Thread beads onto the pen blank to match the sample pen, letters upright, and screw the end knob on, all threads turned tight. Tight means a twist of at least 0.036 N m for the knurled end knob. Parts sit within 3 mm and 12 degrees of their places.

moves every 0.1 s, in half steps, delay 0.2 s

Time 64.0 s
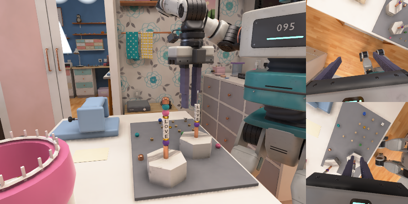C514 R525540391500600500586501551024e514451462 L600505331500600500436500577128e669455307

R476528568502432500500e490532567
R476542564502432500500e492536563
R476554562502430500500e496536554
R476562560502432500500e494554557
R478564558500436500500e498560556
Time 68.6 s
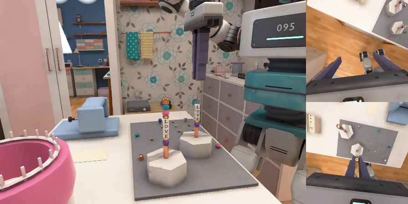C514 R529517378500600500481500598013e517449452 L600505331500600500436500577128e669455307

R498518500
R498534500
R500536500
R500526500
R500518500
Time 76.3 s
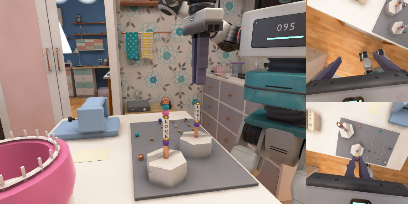C514 R529521378500600500477500597014e516451452 L600505331500600500436500577128e669455307

R500512500
R500506500
hold
hold
R500516500
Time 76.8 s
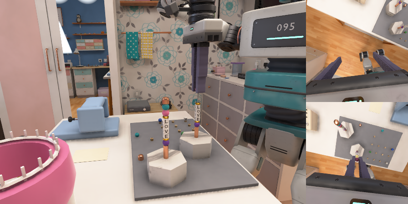C514 R529526378500600500476500597014e515453452 L600505331500600500436500577128e669455307

R500532498e500506494
R500534498
R500526500
R500516500
R500508500500500500511
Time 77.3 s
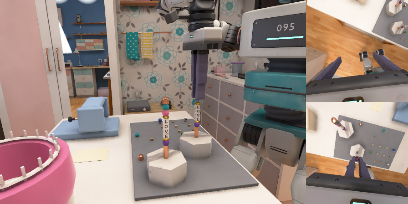C514 R529531378500600500477500597014e515454451 L600505331500600500436500577128e669455307

hold
hold
hold
hold
hold
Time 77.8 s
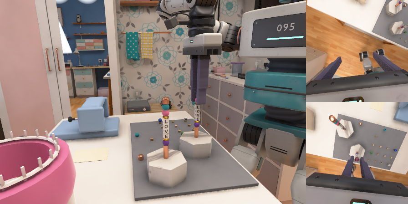C514 R529533378500600500476500597025e514456451 L600505331500600500436500577128e669455307

R474498494
R447500490500502500500
R426514499500506500500
R415528512500508500500
R412534530500508500500
R417538546500506502500
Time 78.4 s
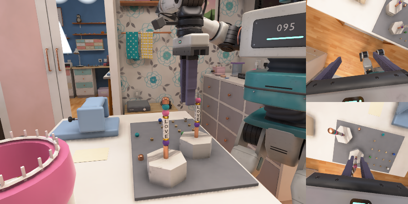C514 R519534377500600500478500598025e513458451 L600505331500600500436500577128e669455307

R424542557500506502500e485516549
R430544561500506500500e487516551
R434546563500504500500e488524553
R438552562
R442560558500502502500
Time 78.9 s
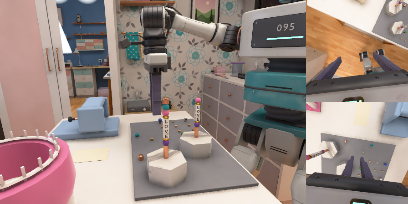C514 R498545390500600500485500599025e509464463 L600505331500600500436500577128e669455307

R447562550
R462556535
R477546520500498500500
R490524507
hold
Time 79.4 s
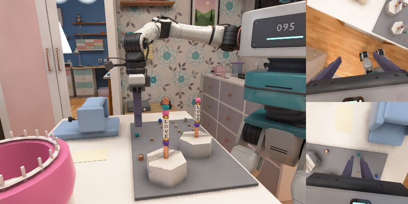C514 R484559403500600500486500599025e506473473 L600505331500600500436500577128e669455307

hold
hold
hold
R500516500
R500530500
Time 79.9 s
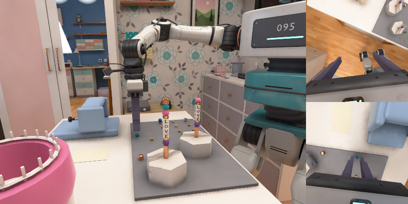C514 R482563405500600500485500599025e506475473 L600505331500600500436500577128e669455307

R500532500
R500524500
R500516500
R500510500
hold
